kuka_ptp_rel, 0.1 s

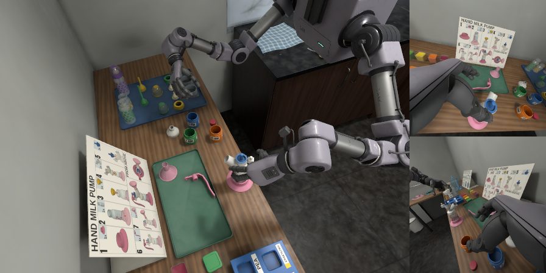R joints 43 1 81 66 -103 4, 575 -61 1044, -50 60 -63, 74 67 5, 56, tips 15 11 124, 24 82 125, 5 82 125, -14 82 121, -36 83 109. L joints 14 55 114 74 -70 55, 529 357 1064, 3 -72 -69, -96 -23 19, 92, tips 15 5 124, 25 -101 126, 5 -102 125, -11 -40 66, -27 -38 59. Torso joints 453. Base. Camera 749 708 1733, -15 -59 -79, -94 34 -7

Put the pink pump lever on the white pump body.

L: PTP_REL {A1 0.66, A2 -3.66, A3 0.39, A4 -6.42, A5 -1.77, A6 -0.56}
L: GRIP(72.8)
L: SET_thumb({thumb_x 0.0, thumb_y -2.9, thumb_z -0.3})
L: SET_index({index_x -0.3, index_y 3.2, index_z -0.1})
L: SET_middle({middle_x 0.0, middle_y 4.3, middle_z 0.0})
